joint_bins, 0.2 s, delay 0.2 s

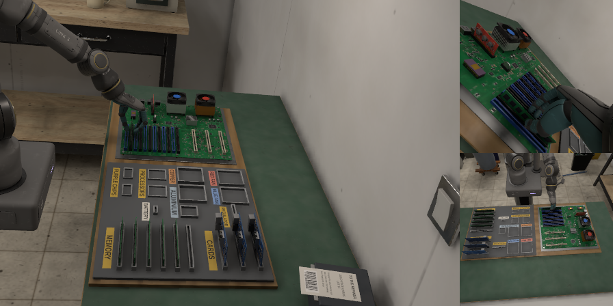R joints 60 -26 100 129 -3 19 50, 373 236 56, 0 0 -100, 100 0 0, 11, tips 13 28 104, 20 52 106, 5 52 105. Torso joints 544. Base. Camera 381 -1149 798, 17 85 -49, 98 -12 13

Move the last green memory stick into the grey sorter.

128 128 128 128 128 128 128 33 128 129 128 128 126 128 128 127 128 128 128 128 128
